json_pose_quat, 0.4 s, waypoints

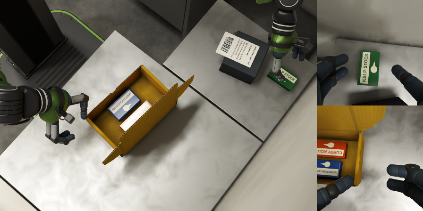R 462 -159 941, 49 1 -87, 8 -100 3, 45, tips 0 -32 129, 12 31 130, -12 30 131. L 789 385 876, 52 3 -85, 5 -100 0, 68, tips 0 43 146, 12 -42 147, -12 -42 147. Base. Camera 764 -189 2030, -16 19 -97, 76 65 1
{"right": {"position": [0.462, -0.159, 0.941], "rotation": [0.005, 0.966, 0.044, 0.254], "gripper": 0.045, "thumb": [0.000, -0.032, 0.129], "index": [0.012, 0.031, 0.130], "middle": [-0.012, 0.030, 0.131]}, "left": {"position": [0.789, 0.385, 0.876], "rotation": [0.007, -0.962, -0.024, -0.270], "gripper": 0.068, "thumb": [0.000, 0.043, 0.146], "index": [0.012, -0.042, 0.147], "middle": [-0.012, -0.042, 0.147]}, "base": [0.000, 0.000, 0.000]}

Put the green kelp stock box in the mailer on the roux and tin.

{"right": {"position": [0.461, -0.159, 0.941], "gripper": 0.046, "thumb": [0.000, -0.033, 0.129], "index": [0.012, 0.030, 0.130], "middle": [-0.012, 0.031, 0.131]}, "left": {"position": [0.791, 0.383, 0.802], "rotation": [0.006, -0.963, -0.026, -0.267], "thumb": [0.000, 0.044, 0.146]}}
